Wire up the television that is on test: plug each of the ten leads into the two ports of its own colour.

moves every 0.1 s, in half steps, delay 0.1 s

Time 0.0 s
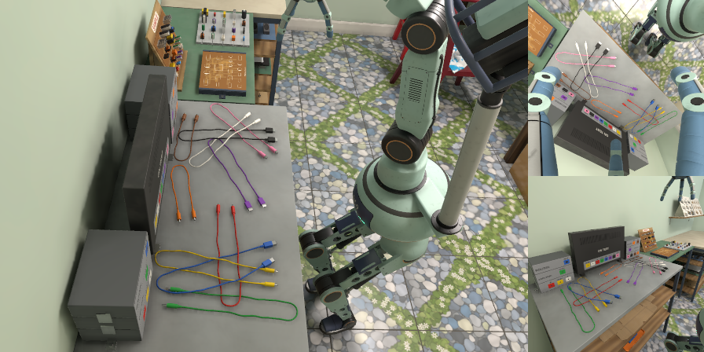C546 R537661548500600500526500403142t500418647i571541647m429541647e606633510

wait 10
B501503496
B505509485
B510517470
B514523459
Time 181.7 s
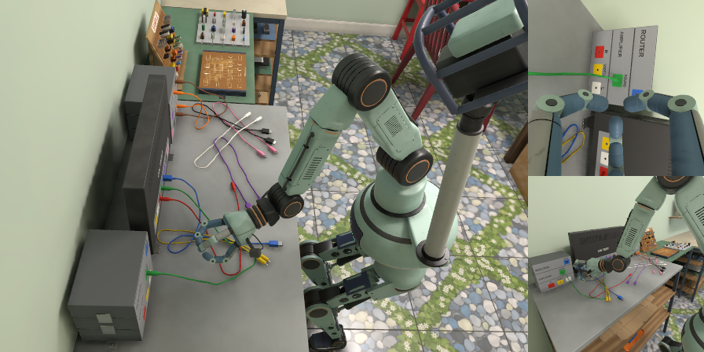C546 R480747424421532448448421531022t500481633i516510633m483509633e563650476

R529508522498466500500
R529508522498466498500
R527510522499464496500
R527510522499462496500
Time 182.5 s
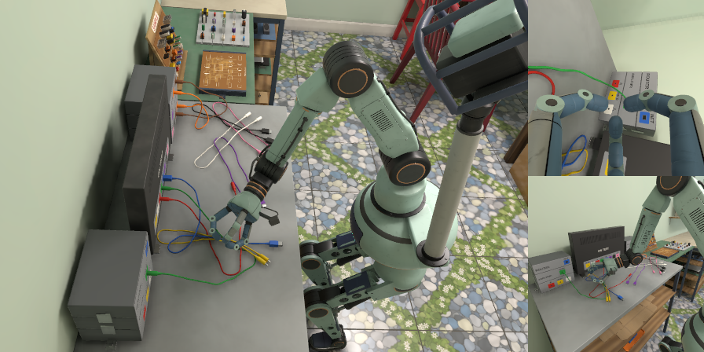C546 R493751432457534416435424502022t500481633i516510633m483509633e557653489

R524512517507462495500
R522512517509462495500
R518512514510464497500
R518512514512464498500
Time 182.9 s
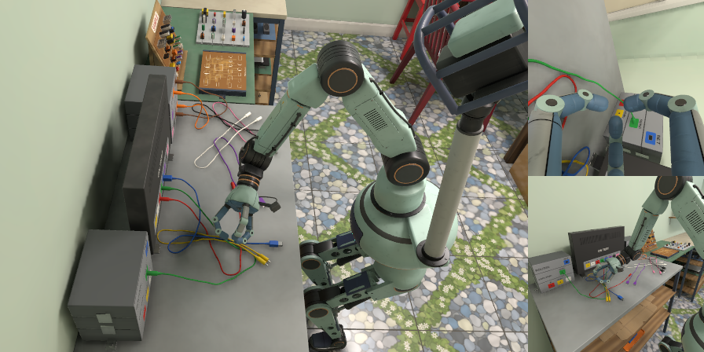C546 R499754436486541410436427477022t500481633i516510633m483509633e554655492

R518510514517464496500
R516510514517466496500
R515512512516466498500
R515512510518466498500
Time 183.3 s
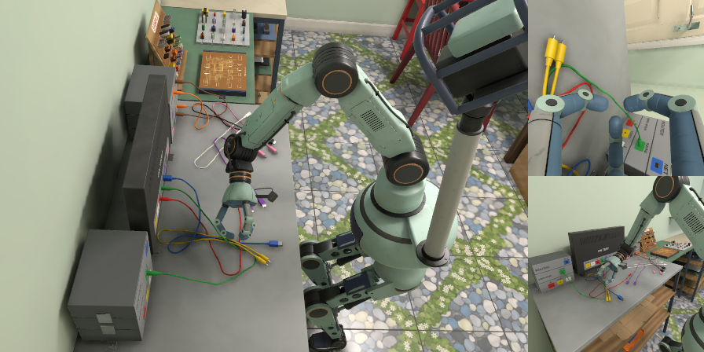C546 R503757440510552415444432452022t500481633i516510633m483509633e552658492

R513510510520468499500
R513510508520468499500
R513512508520468499500
R513514506522470499500
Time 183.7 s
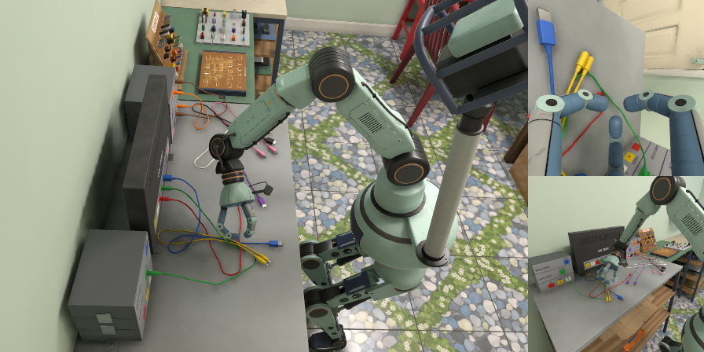C546 R506759442528562427456440433022t500481633i516510633m483509633e550659490

R511514505522470499500
R510514503524470499500
R510516503524470499500
R510518501524472501500
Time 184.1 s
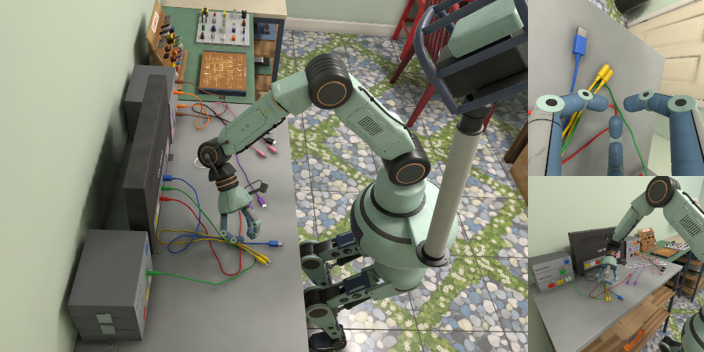C546 R509762443542573447473454415022t500481633i516510633m483509633e548662485

R508520501524472501500
R508520499524474499500
R504514499516484500500
R500504500504494501500
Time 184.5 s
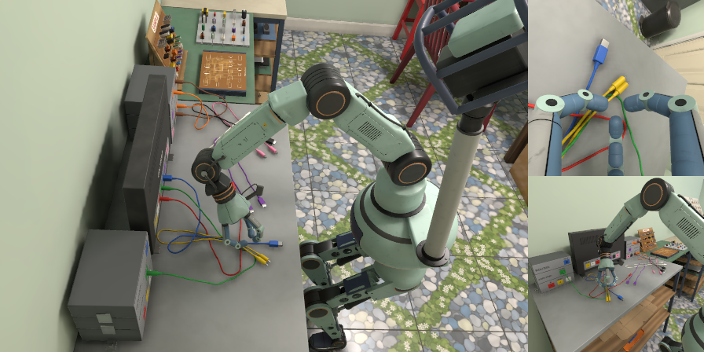C546 R511767444551581470491470405022t500481633i516510633m483509633e546664479

R500500500500498500500
R500500500
R502502496
R517508478501504504500
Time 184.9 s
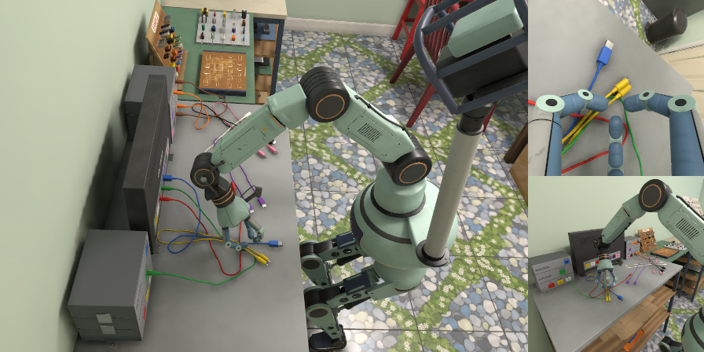C546 R511767444551581471492471405022t500481633i516510633m483509633e546665479

R532514458505508509500
R539516448507508511500
R536518452507506509500
R524520471503504504500
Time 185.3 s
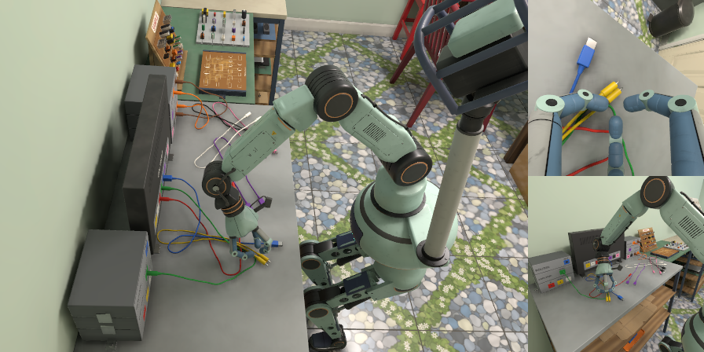C546 R518770435545585472489474404022t500481633i516510633m483509633e551660475

R512520487
R504514497
R502508498
R506504497
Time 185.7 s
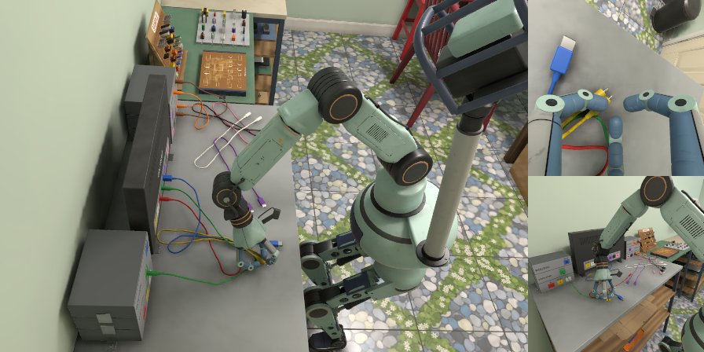C546 R520774432543586472488474404022t500481633i516510633m483509633e551661474

R511500495
R515498492
R520500488
R522500487
